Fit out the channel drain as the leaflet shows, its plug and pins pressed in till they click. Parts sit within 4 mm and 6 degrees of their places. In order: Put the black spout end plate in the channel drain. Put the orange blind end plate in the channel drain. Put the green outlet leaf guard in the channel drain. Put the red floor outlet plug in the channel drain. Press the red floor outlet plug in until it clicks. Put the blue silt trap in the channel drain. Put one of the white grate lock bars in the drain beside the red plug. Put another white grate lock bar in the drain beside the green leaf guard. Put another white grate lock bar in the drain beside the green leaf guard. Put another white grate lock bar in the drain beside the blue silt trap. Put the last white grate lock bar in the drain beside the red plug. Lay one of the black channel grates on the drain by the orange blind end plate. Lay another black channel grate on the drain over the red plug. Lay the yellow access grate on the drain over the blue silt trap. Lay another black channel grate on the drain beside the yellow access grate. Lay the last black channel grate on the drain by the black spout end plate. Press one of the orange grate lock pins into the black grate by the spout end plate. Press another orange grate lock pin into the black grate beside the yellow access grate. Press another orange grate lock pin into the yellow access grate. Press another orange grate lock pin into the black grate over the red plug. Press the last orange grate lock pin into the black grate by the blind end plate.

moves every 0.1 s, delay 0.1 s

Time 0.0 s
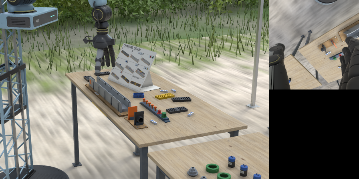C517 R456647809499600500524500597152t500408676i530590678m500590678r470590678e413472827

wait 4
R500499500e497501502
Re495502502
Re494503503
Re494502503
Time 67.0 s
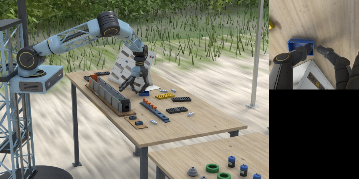C517 R503727959496600500400496497013t500481676i530622659m500517678r470624657e460600868

Rt500507500i500504496m500489497r500502498
hold
Rt500506500
hold
Rt500503499m500494498
Rt500505499m500491497
Rt500506498m500489496
Rt500507498m500488496
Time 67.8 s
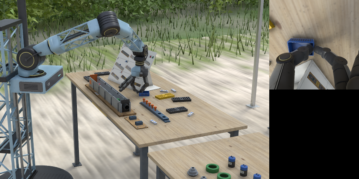C517 R503726959496600500400496497000t500486677i530622659m500507676r470626655e460600868

Rt500508497m500486494
Rt500509496m500486493
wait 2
R498486500500506500500e497493497
R493472499499513500500
R477460497497523500500
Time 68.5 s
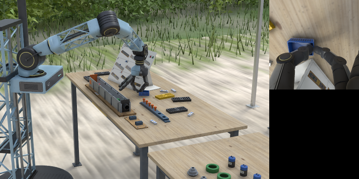C517 R503723959496600500400496502000t500486676i530622659m500507676r470626655e460599868

R459460494495530501500
R445465493495535502500
R438472491495537503500e468451504
R434479490495538504500e468456504
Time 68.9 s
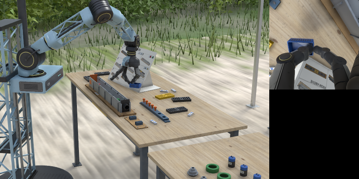C517 R483708956494600496413497549000t500486676i530623659m500507676r470626655e447576869

R433484490495538504500e468460505
R433489490495537505500
R438494490496535505500
R455505492498527505500
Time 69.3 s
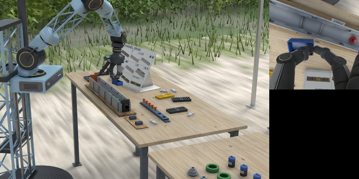C517 R460703952488599494444498583000t500486676i530623659m500507676r470626655e437564871

R473513495499517504500
R489512498500508503500
R496505500
hold
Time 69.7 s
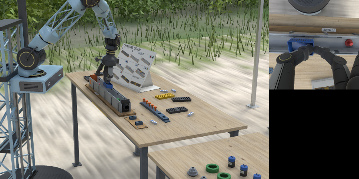C517 R450706951484599496463498593000t500486676i530623659m500507676r470626655e432559873

hold
hold
R500501500497500499500
R500504500491500498500
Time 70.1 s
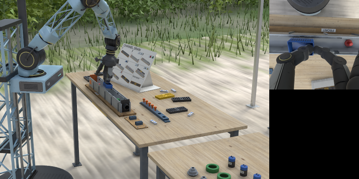C517 R450706950484598495463499593000t500486676i530623659m500507676r470626655e433559874

R500505501489501498500
R499505501
R500505499
R500505499
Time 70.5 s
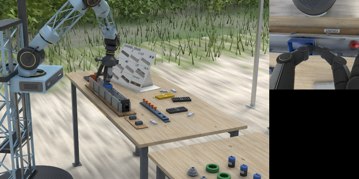C517 R449708950485598485464509593000t500486676i530623659m500507676r470626655e433560881

R501505501
R501502501
R502501500
R502500500t500502499m500499498
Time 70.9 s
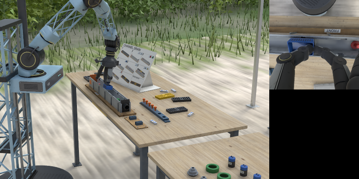C517 R450710951485598485464509593000t500486676i530623659m500507676r470626655e434561882

R501501500501500498500t500503499m500498498
R499502500502500495500t500504499m500497497
R497504499502499493500t500506498m500494497
R497504499503499492500t500506497m500491496
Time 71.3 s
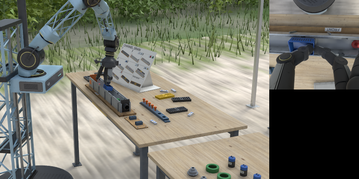C517 R450711951491599487464509593000t500487676i530623659m500509675r470626655e432559883

R497505498503500492500t500507497m500489496
R496505498504500492500
R497504499503500494500
R498502499t500501500m500496499
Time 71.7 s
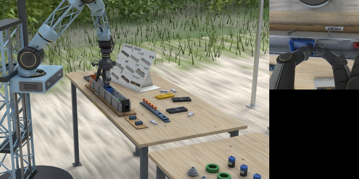C517 R449713950501600491465508593000t500487676i530623659m500508676r470626655e427554885

R499500500m500494499
Rm500492498
Rt500503499m500490497
R500499500t500506498m500490496
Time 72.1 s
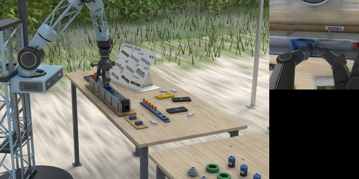C517 R449713950501600492465508593000t500485677i530623659m500507676r470626655e426554886

R500495500t500508496m500490495
R500491500
R500488500
R500488499t500503499m500500499
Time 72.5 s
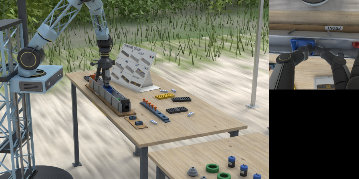C517 R449710950501600492465508593000t500485676i530623659m500506676r470626655e425552885

R500489499t500505498m500500498
R500489499t500507498e495496494
R500488500t500509497m500497497e495496494
R500489500t500509497m500494497e494496495
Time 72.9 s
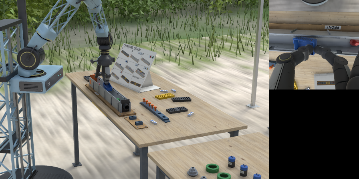C517 R449705950501600492465508593000t500488676i530623659m500510675r470626655e422550882

R500493500m500490497e496497497
Re498499499
R500500500
hold
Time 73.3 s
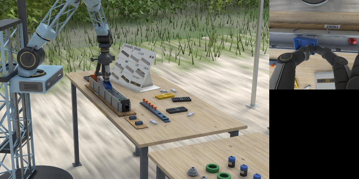C517 R449704950501600492465508593000t500488676i530623659m500509676r470626655e421550882

hold
R511495504
R525491510
R543492518501500499500
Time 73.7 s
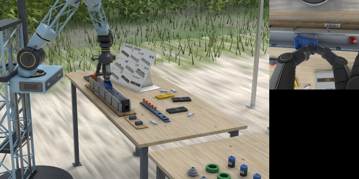C517 R451702951501600492465508593000t500489676i530623659m500508676r470626655e421550882

R552500522t500497501m500499500
R550519521m500499500e537533511
R535530515e534532512
R515523507
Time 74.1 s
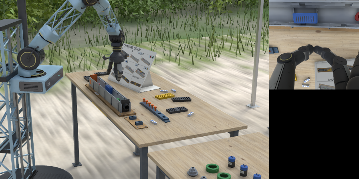C517 R471708960501600492465508593000t500487676i530623659m500508676r470626655e435562885

hold
hold
hold
R500500500500500500500t500500499i500503497m500504502r500498502
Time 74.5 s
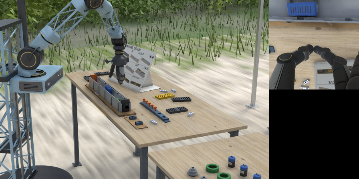C517 R472709960502600493465508593000t500487676i530623659m500508676r470626655e436563886

Rt500496500m500507502
Rt500493500m500510502
Rt500490500m500511501
R500500500
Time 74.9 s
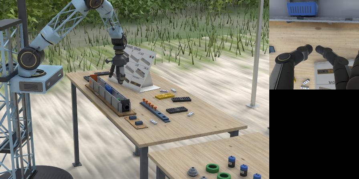C517 R472709961502600493465508593012t500481676i530622659m500517678r470625657e436563886

hold
hold
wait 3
R499498498501500500500t500498500m500502500
R497496497502500499500t500495500m500505500
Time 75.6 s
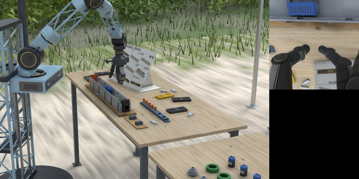C517 R472709961502600493465508593022t500476676i530622659m500521679r470624657e436563886

R495495495502500498500t500492500m500508500
R493496494503499498500t500489500m500510500
R492498492503499498500t500488500m500512500
R491498490504499498500t500488500m500512500
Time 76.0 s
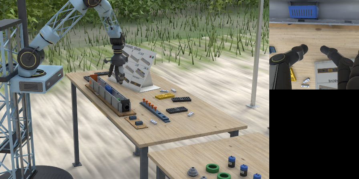C517 R470708959504600496464505593039t500468676i530622659m500530679r470624657e432559883

R489498490505500498500t500488500m500512500
R487498488505500497500t500488500m500512500
R486499486506499497500t500487500m500512500
R485499486506499497500t500488500m500511500
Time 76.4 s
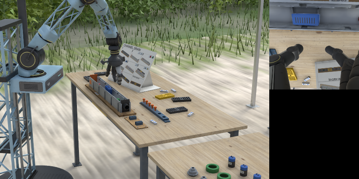C517 R466707955507600502464501593063t500456676i530622659m500543679r470624657e428555879

R485500485506499497500m500507499
R485500485506500496500
R485501486506500497500
R485501486506500497500
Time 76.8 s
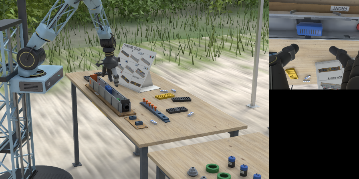C517 R460707949513599511463494593084t500445676i530622659m500553678r470624657e418548875

R487502486506500497500
R488502488505499497500
R490503490504499498500
R491503491504500498500
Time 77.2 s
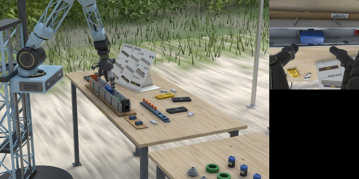C517 R455708944516597518462489592085t500445676i530622659m500553678r470624657e413544875

R492503493503500498500
R493503494503500499500
R496504496502500499500
R498505496502500499500
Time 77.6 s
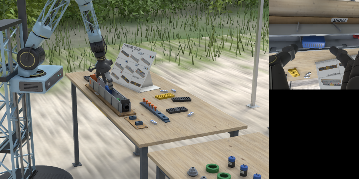C517 R452709941519595524462485591085t500445676i530622659m500553678r470624657e408541880

hold
hold
R500500499
hold
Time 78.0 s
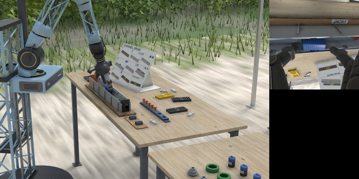C517 R452710940520595525461484591085t500445676i530622659m500553678r470624657e406540884

hold
R501502500498500502500t500501500i500502498m500497500
R501502500498500503500t500505500i500500499m500491500r500497502e521512468
R503500500498500504500t500502499i500502498m500497500r500500499e523515459
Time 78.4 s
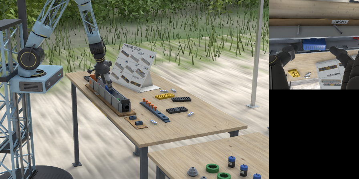C517 R451710941519595524462485591085t500445676i530622659m500553678r470624657e408541882

R502498501498499504500t500500499i500505496m500502500r500501499
R502498502498499504500t500499500i500505496m500504500
R502499501498499504500i500504496
R502500501498500504500e511509488
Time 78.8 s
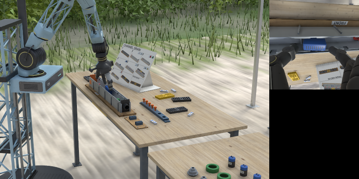C517 R452710941514597521462486591081t500447676i530624658m500551678r470625657e415546869

R501500501498500504500e510508492
R502500502498499504500i500504496e509507494
R503500501496499507500e513511492
R506501503492499513500e525521495
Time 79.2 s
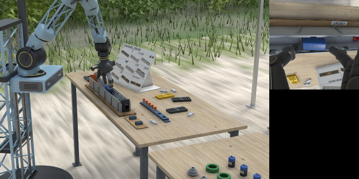C517 R453710941507598517462487591082t500446676i530621660m500551678r470625657e421551864

R509500505489498520500e534528504
R509501507487497523500e538530515
R507500507488497522500e536532518
R505501505490498517500e530529514
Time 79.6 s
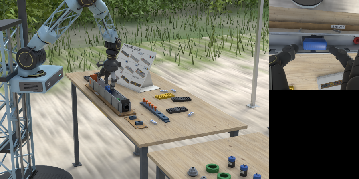C517 R455710943485599504462490592082t500446676i530622660m500551678r470625657e431559866

R503501502
R501500500498500503500
hold
hold
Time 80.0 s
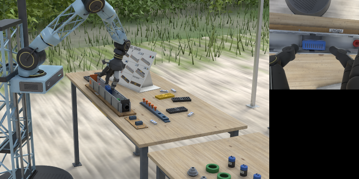C517 R456710944470595495462492592082t500446676i530622660m500551678r470625657e439566869

hold
hold
R499504500t500501500i500503497m500499500
R498508499
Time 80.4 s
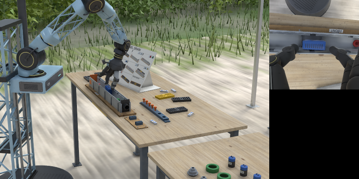C517 R456710944470595495462492592082t500446676i530622660m500551678r470625657e439567869

R497510499
R497510499
R497510500500500499500i500503497
R497510500
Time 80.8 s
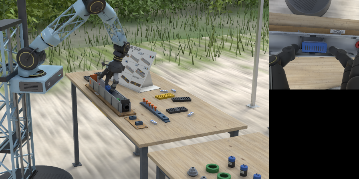C517 R455714943470595495462492592081t500447676i530621660m500551678r470625657e440568870

R498506500
Ri500503497
hold
Ri500503497
Ri500503497
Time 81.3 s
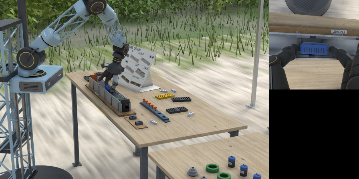C517 R454716943471595495462493592081t500447676i530618662m500551678r470625657e441569871

Rt500503500i500506495m500496500
Rt500505500m500495500
Rm500495500
Rt500505500m500495500
Rt500505500m500495500
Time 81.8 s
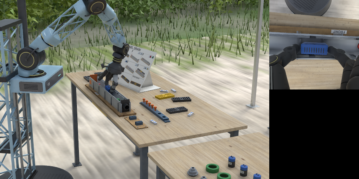C517 R454716943471595495462493592073t500450676i530624658m500546678r470625657e441569871

Rt500505500m500495500
Rt500505500m500495500
Rt500503499r500499501
Rt500506499i500496503m500489499r500493506
Rt500510498i500492507m500484497
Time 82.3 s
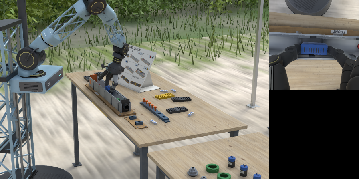C517 R454716943471595495462493592066t500454676i530623658m500543678r470623658e441569871

Ri500492507r500492506
Rt500511499i500492506m500484497r500492506
Ri500492506r500492506
Ri500492505r500492506
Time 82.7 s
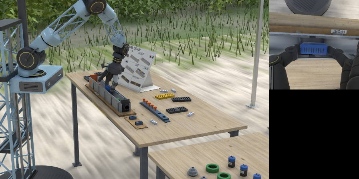C517 R455716944471595496462492592065t500454676i530614666m500542678r470617663e441569871

Ri500492505r500492505
Ri500503498r500506495
Ri500506496r500506495
hold
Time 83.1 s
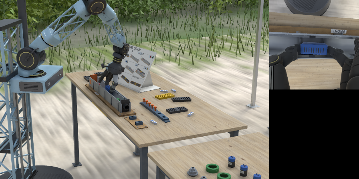C517 R455716943470595496462492592065t500454676i530612667m500542678r470618662e441569871

Ri500505496r500506495
Ri500505496
Ri500506495r500503498
Ri500506495r500501499
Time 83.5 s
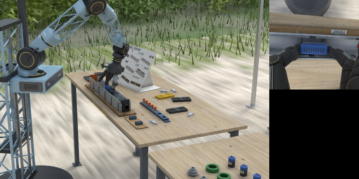C517 R454716943471595495462493592065t500454676i530617664m500542678r470623658e441569871

hold
hold
hold
R500489500
R500478500
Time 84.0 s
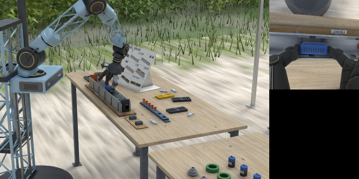C517 R454716943471595495462493592065t500454676i530622660m500542678r470623658e441569871

R500470499
R501469499500502499500
R505471498502507495500
R511474497503515489500
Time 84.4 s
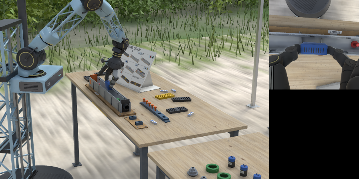C517 R455706943471596496462493592065t500454676i530622659m500542678r470623658e435563869

R524484493504524482500
R535495491504529477500
R534503491502527479500
R527506494500522482500e480483528
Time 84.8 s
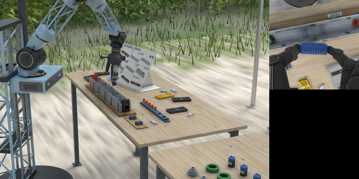C517 R466700941498600506494493600065t500454676i530622659m500542678r470624658e417547873

R523507496499518485500e489490526
R521507496498517485500e492494526
R520508496497516486500e495497529
R518509497496515487500e498500531
